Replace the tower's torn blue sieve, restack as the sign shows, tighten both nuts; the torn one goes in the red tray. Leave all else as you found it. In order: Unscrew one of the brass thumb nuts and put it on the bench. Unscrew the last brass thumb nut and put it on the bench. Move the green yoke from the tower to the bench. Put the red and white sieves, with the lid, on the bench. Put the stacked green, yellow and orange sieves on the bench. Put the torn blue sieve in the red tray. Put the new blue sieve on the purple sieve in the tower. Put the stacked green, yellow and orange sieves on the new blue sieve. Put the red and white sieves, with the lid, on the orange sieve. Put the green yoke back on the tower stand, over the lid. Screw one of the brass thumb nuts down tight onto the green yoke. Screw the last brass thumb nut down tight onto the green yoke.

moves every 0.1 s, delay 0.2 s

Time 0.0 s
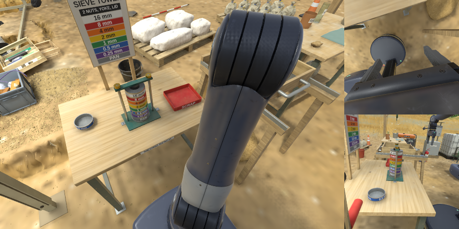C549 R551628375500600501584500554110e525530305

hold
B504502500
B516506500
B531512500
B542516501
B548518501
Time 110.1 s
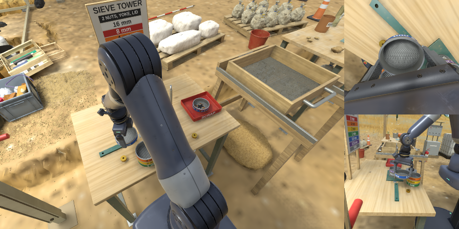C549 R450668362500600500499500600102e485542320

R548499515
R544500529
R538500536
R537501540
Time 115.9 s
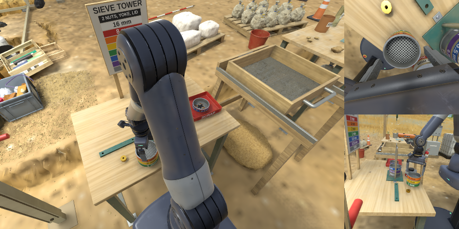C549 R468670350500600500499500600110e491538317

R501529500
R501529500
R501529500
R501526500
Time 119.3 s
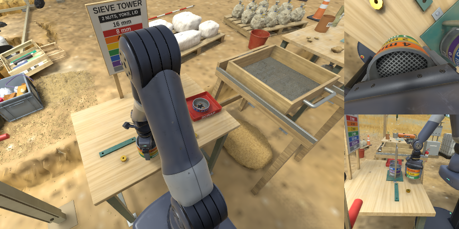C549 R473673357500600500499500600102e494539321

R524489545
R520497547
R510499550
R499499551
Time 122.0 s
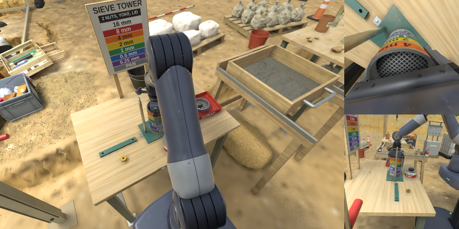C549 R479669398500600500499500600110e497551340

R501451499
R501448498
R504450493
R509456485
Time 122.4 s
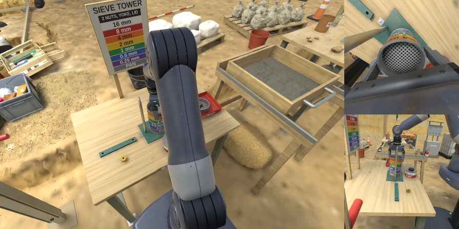C549 R479653398500600500499500600110e500543331

R517473471
R524493458
R526511454
R524522457
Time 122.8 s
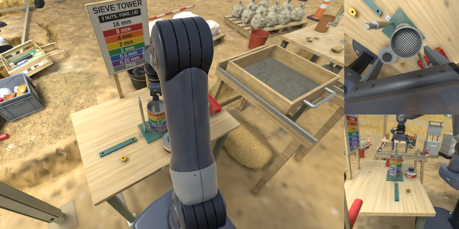C549 R484638389500600500499500600110e505535317

R519533467
R515542474
R513549479
R512549483
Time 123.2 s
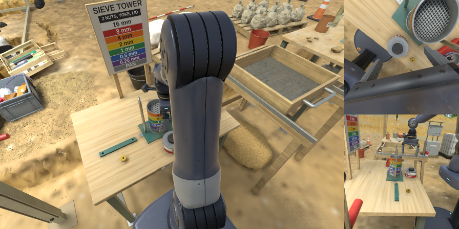C549 R494649372500600500499500600110e508533314

R510542493
R507531502
R503517504
R501505502
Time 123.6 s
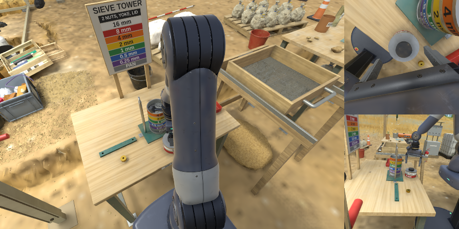C549 R499669367500600500499500600110e507539326

hold
hold
R501510499
R501521500
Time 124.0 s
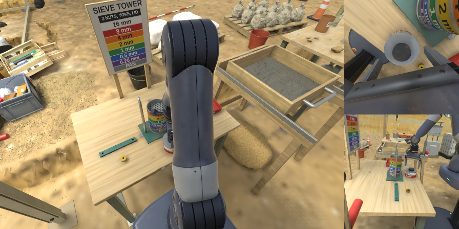C549 R499672368500600500499500600110e507540327

R501527500
R500527500
R500526499
R500524499
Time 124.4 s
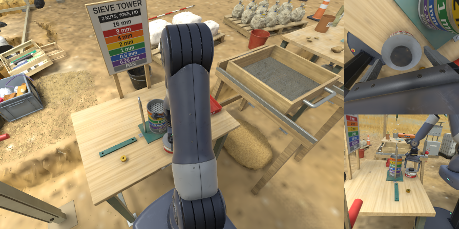C549 R499682368500600500499500600110e505546336

R500517500
R501511500
R501504500
R500501499
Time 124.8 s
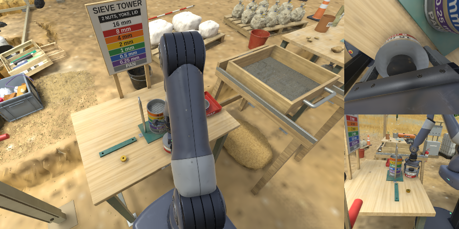C549 R499691368500600500499500600110e504552342

hold
R500500499500500500460
R501499499500500500460
R501499500500500500460
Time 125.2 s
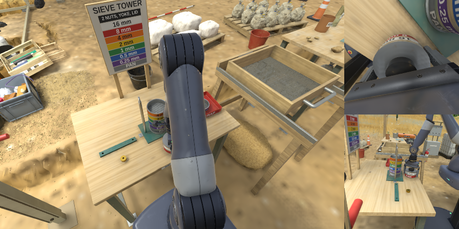C549 R499692368500600500499500600109e504553343

R500499500500500500490
R500499500500500500490
R500499500500500500490
hold
hold
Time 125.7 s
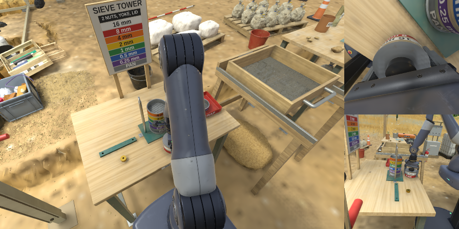C549 R499692368500600500499500600102e504553343

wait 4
R501492499
R500483499
R498471501
R496461504
R494454506
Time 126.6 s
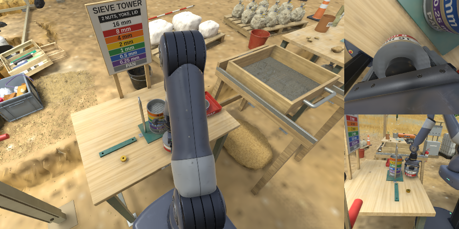C549 R499685368501600500499500600102e505548337

R493450507
R493449507
R492447508
R492448508
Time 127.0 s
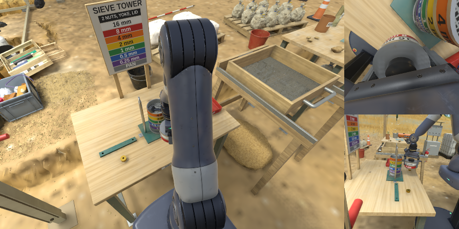C549 R496664371501600500499500600102e507537322

R491451510
R486462520
R481476532
R478493540
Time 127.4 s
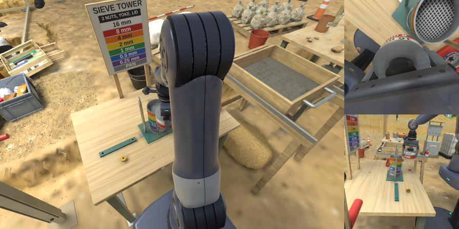C549 R491644377500600500499500600102e507533313

R477504542
R480508536
R486506526
R492503514
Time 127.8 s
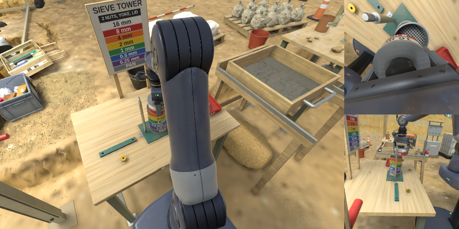C549 R481644394501600499499501600102e502540325

R498500504
hold
hold
hold
